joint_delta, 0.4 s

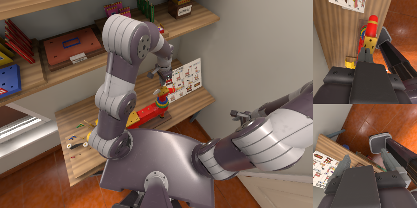R joints 46 15 21 126 0 17 46, 258 -394 399, 0 -1 -100, -100 3 0, 94. L joints -20 39 -13 111 0 43 -30, 448 48 461, 0 1 -100, -77 -64 -1, 3. Torso joints 946. Base. Camera 6 8 1042, 45 8 -89, 17 -99 0

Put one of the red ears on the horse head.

R500501500499500501500500 L500507505500505486496497 B500500500
